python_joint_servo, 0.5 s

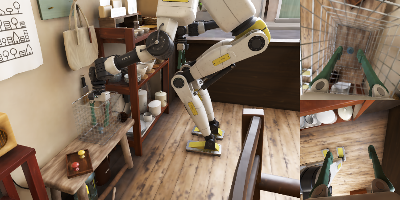R joints 2 10 -16 123 17 -86 2, 249 -260 465, 0 0 -100, 0 -100 0, 124. L joints 42 26 1 69 -41 -68 -52, 473 532 371, -2 20 -98, 100 4 -1, 52. Torso joints 253. Camera -148 1371 951, 34 -84 -42, -93 -36 -4
right.servo_j([0.028, 0.176, -0.273, 2.151, 0.293, -1.493, 0.031])
right.gripper.move(0.124)
left.servo_j([0.725, 0.450, 0.018, 1.198, -0.717, -1.194, -0.904])
left.gripper.move(0.052)
torso.move(0.253)

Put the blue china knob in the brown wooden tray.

left.servo_j([0.763, 0.465, -0.097, 1.072, -0.594, -1.083, -0.945])
left.gripper.move(0.012)
